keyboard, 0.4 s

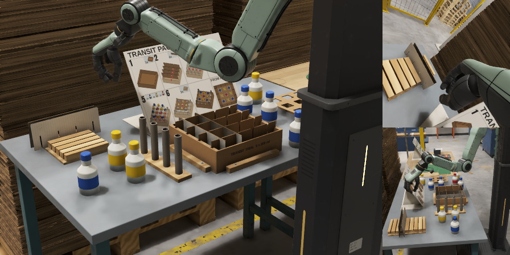R -269 564 1744, 8 98 17, -88 0 48, 11, tips 19 41 148, 31 71 149, 8 72 150, -13 48 80. Base. Camera 780, -1 39 92, 100 2 0

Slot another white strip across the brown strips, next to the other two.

> a68 f26 w14 k1 e13 x1
